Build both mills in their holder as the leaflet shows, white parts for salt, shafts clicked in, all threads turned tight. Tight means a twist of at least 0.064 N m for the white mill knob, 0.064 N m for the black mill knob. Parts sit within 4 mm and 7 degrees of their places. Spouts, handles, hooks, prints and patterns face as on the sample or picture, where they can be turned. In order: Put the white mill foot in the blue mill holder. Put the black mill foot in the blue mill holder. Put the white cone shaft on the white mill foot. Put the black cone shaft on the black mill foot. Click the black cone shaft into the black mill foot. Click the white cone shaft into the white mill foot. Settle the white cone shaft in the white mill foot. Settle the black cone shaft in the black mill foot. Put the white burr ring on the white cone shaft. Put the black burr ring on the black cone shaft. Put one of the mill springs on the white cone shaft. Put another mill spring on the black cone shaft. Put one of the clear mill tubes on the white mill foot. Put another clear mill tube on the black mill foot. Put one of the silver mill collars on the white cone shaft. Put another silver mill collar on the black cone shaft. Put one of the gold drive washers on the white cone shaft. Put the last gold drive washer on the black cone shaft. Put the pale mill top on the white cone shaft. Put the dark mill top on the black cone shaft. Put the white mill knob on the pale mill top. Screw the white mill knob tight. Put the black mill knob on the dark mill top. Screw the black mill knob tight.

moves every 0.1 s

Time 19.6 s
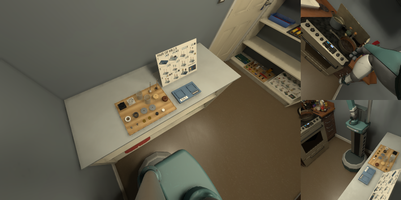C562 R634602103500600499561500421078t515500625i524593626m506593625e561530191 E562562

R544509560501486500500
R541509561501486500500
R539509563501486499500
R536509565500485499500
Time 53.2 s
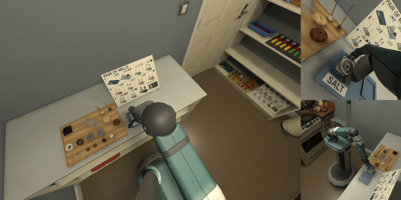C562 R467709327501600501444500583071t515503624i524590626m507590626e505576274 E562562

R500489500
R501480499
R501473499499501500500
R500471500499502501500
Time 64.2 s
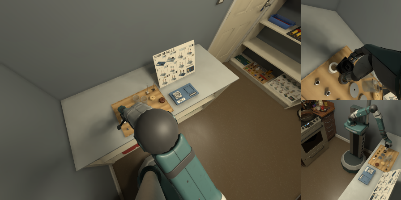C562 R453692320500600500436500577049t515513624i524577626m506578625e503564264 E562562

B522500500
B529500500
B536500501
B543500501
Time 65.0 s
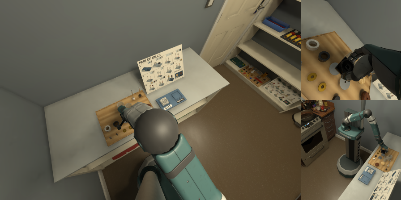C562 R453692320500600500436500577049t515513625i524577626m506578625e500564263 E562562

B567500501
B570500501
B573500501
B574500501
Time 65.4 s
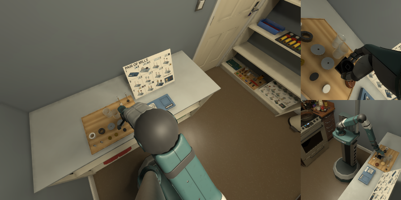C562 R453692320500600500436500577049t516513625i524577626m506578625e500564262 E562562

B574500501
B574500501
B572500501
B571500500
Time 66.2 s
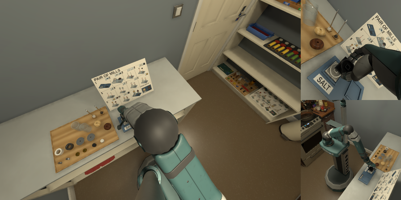C562 R453692319500600500436500577049t516513625i524577626m506578625e500564262 E562562

B550500500
B544500500
B538500500
B532500501
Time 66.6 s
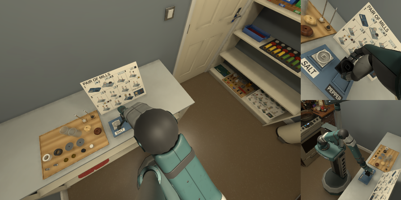C562 R453692319500600500436500577049t516513625i524577626m506578625e501564263 E562562

B524500501
B516500500
R499500499 B508500500
hold
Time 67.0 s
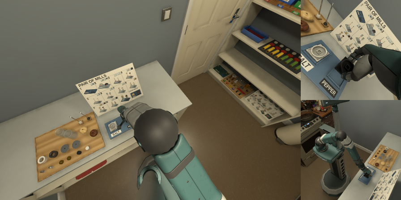C562 R453692319500600500436500577049t516513625i524577626m506578625e503564264 E562562

hold
hold
hold
hold
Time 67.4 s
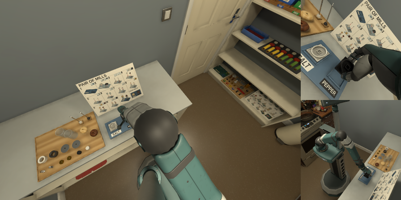C562 R453692319500600500436500577049t516513625i524577626m506578625e503564264 E562562

R502507501500501500500
R505514502
R508521503500502500500t500517498m500492498
R508523503500502500500
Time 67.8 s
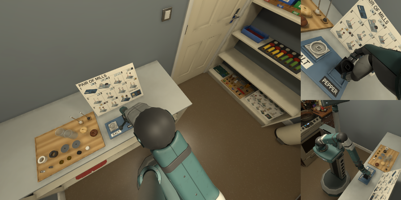C562 R455698320500600500438500578049t516513625i524577626m506577625e502567266 E562562

R507519502
R505512502500501500500
R503505501
hold
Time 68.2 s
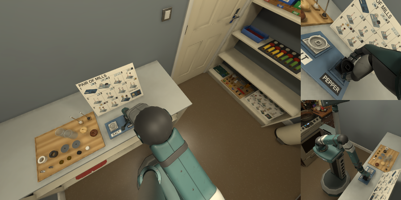C562 R457703321500600500439500579049t515513625i524577626m506577625e502571269 E562562

hold
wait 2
R499505500
R499510500
R499513499
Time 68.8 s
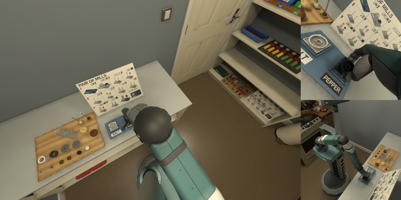C562 R456705321500600500439500579049t515513625i524577626m506577625e501573270 E562562

R500512499
R500509499
R500506500
hold
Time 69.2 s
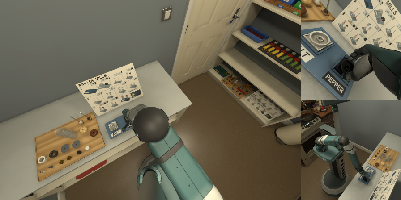C562 R456709321500600500439500579049t515513625i524577626m506577625e500577271 E562562

R500501500
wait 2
Rt501509499i500496499m500496499
Rt501500500i500499500m500499500
Rt500498500i500502500m500502500
Rt500496500i500504500m500504500
Rt500491500i500512500m500511500
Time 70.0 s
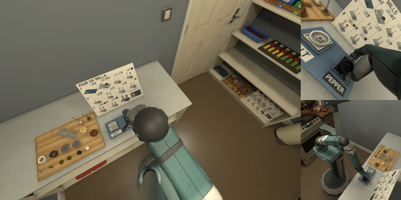C562 R456709321500600500439500579054t515511625i524579626m506579625e500577271 E562562

Rt500491500i500512500m500511500
Rt500495500i500508500m500507500
hold
R500496500t500501500
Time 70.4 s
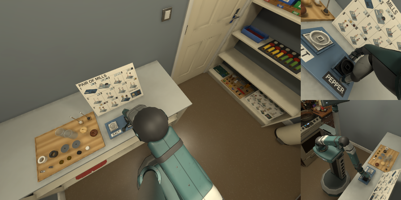C562 R456709321500600500439500579071t515503625i524590626m506589625e500577271 E562562

R500491500i500499500
R500481500
R500471500
R501463500
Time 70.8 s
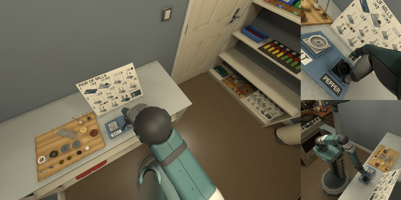C562 R456702321500600500439500579070t515504625i524589626m506589625e502571269 E562562

R501460499
R500459499
R499458500
R500460500
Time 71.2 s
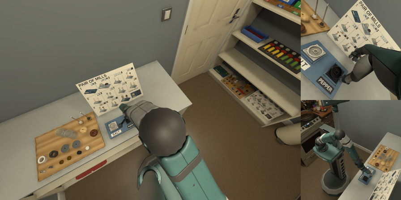C562 R456685321500600500439500579070t515504625i524589626m506589625e507559262 E562562

R500463500
R500472500
R500482500
R500491500
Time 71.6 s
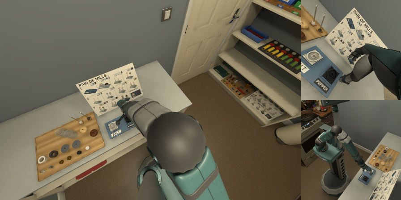C562 R456673321500600500439500579070t515504625i524589626m506589625e511551257 E562562

hold
R500499500
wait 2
Ri499501500m500499500
Rt500496500i498505500m500487496
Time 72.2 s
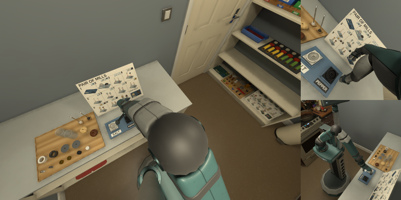C562 R456672321500600500439500579070t515504625i524589626m506589625e511551257 E562562

Rt500490500i495511500m499466481
Rt500486499i493514499m499459463
Rt500488498i493511498m500468459
Rt500493498m501486470
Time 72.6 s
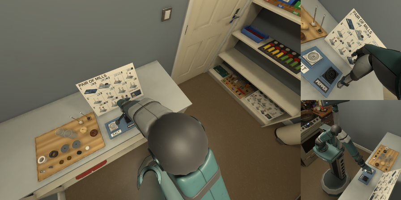C562 R456672321500600500439500579070t515490624i516605624m505545586e511551257 E562562

Rm501496487
Rm501499494
Rt500499500m500500495
B498500500
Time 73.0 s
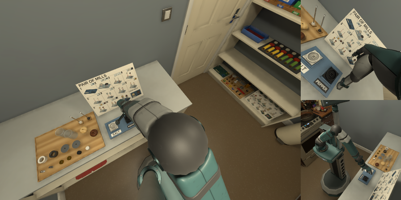C562 R456672321500600500439500579072t515488623i515605624m506543576e511551257 E562562

B493500500
B484500500
B474500501
B464500501
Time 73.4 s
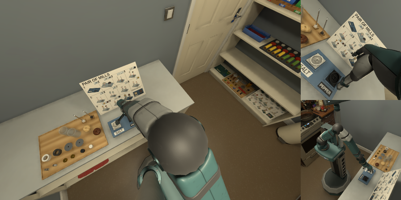C562 R456672321500600500439500579072t515488623i515605624m506544574e512551257 E562562

B456500500
B449500500
B443500500
B438500501
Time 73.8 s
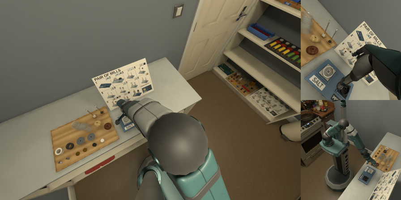C562 R456672321500600500439500579072t515488623i515605624m506544574e514551258 E562562

B433500501
B430500501
B428500501
B428500501
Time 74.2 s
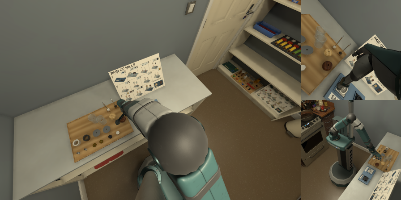C562 R456672321500600500439500579072t515488623i515605624m506544574e515551258 E562562

B429500501
B431500500
B434500500
B439500501
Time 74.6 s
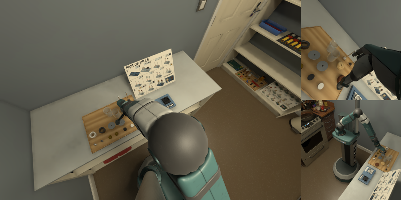C562 R456672321500600500439500579072t515488623i515605624m506544574e514551258 E562562

B445500501
B451500501
B458500500
B467500500
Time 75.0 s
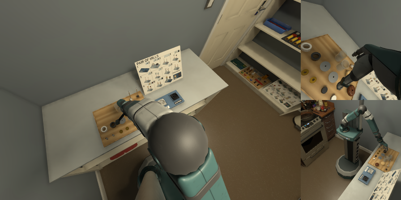C562 R457672321500600500439500579072t515488623i515605624m506544574e513551258 E562562

B476500500
B485500500
hold
hold
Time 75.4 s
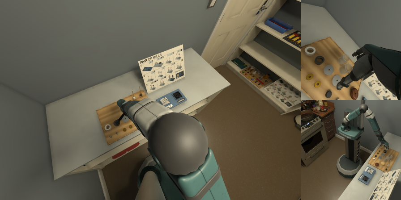C562 R457672321500600500439500579072t515488623i515605624m506544574e512551257 E562562

hold
hold
hold
R500500500
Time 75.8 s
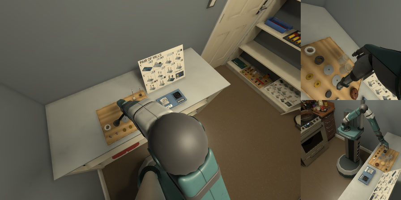C562 R456672321500600500439500579072t515488623i515605624m506544574e511551257 E562562

R502500501 B500500501
R503500501 B500500503
R503500501500501500500 B500500505
R503499502 B500500508
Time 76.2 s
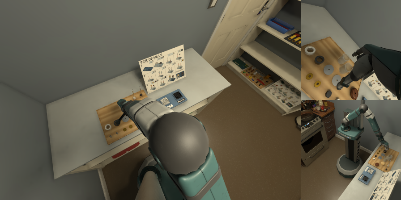C562 R457672322500600500439500580072t515488623i515605624m506544574e512551257 E562562

R504499503500501500500 B500500510
R506500503500501500500 B500500512
R507500504500502500500 B500500513
R509500505500502500500 B500500515
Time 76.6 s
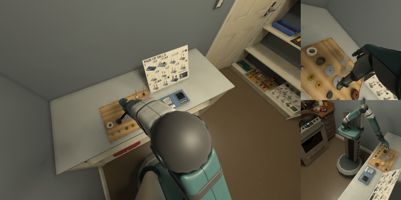C562 R460672323500600500441500581072t515488623i515605624m506544574e513551257 E562562

R511500506500502500500 B500500516
R512500507500503500500 B500500518
R514500508500503500500 B500500519
R515500508500503500500 B500500521
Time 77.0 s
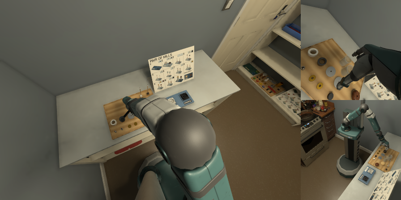C562 R465672326500600500444500583072t515488623i515605624m506544574e515550259 E562562

R517500508500504500500 B500500522
R518500509500504500500 B500500523
R519500509500504500500 B500500523
R520499509500504500500 B500500524
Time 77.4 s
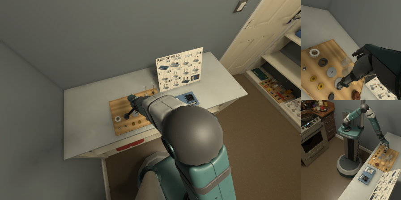C562 R472672330500600500449500586072t515488623i515605624m506544574e518550260 E562562

R522499510500505500500 B500500524
R522500510500505500500 B500500525
R522500509500504500500 B500500525
R522500508500504500500 B500500525
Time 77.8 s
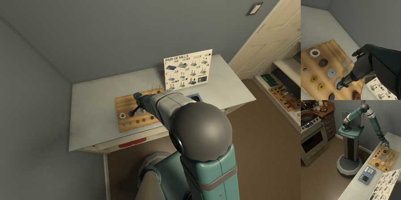C562 R481672334500600500455500589072t515488623i515605624m506544574e522550261 E562562

R524500508500505500500 B500500524
R524500508500505500500 B500500524
R524500508500505500500 B500500524
R523500508500504500500 B500500523
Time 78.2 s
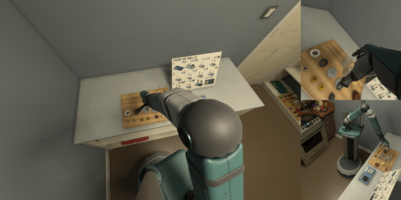C562 R490672337500600500462500593072t515488623i515605624m506544574e526549263 E562562

R523500507500504500500 B500500522
R523499506500504500500 B500500521
R522499505500504500500 B500500519
R521500505500504500500 B500500518
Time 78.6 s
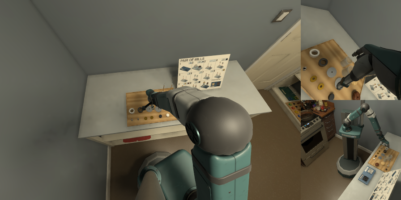C562 R499672340500600500468500595072t515488623i515605624m506544574e529549264 E562562

R520500505500504500500 B500500516
R518500504500504500500 B500500515
R517500503500503500500 B500500513
R515500502500503500500 B500500512
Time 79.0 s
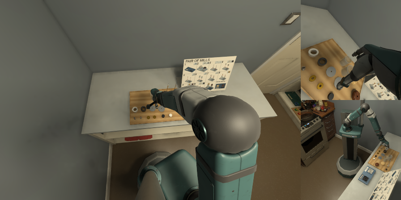C562 R506672342500600500473500596072t515488623i515605624m506544574e532548264 E562562

R514500502500503500500 B500500509
R512500502 B500500507
R511500502500502500500 B500500505
R508499501 B500500504
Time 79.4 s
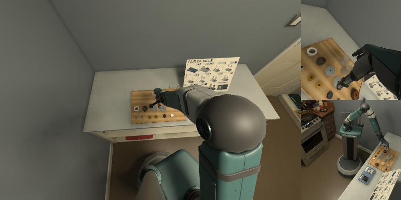C562 R511672342500600500476500597072t515488623i515605624m506544574e534548265 E562562

R506499501500501500500
R505500501
R505500501500501500500
hold
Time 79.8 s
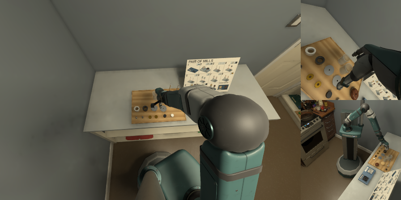C562 R513672343500600500477500597072t515488623i515605624m506544574e535548265 E562562

hold
R501500500
hold
hold
